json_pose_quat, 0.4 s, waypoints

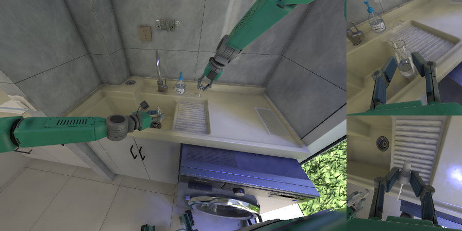R 638 -314 1105, 30 22 -93, -46 -82 -34, 23. L 563 -59 1031, 55 -76 -34, -81 -58 0, 31. Base. Camera 126 -21 1420, 71 -18 -68, -25 -97 0
{"right": {"position": [0.638, -0.314, 1.105], "rotation": [0.146, -0.948, 0.258, -0.117], "gripper": 0.023}, "left": {"position": [0.563, -0.059, 1.031], "rotation": [0.261, 0.730, -0.374, 0.510], "gripper": 0.031}, "base": [0.000, 0.000, 0.000]}

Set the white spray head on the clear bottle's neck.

{"right": {"position": [0.615, -0.239, 1.135], "rotation": [0.204, -0.966, 0.033, -0.153], "gripper": 0.000}, "left": {"position": [0.558, -0.055, 1.030], "rotation": [0.262, 0.730, -0.374, 0.509], "gripper": 0.000}}
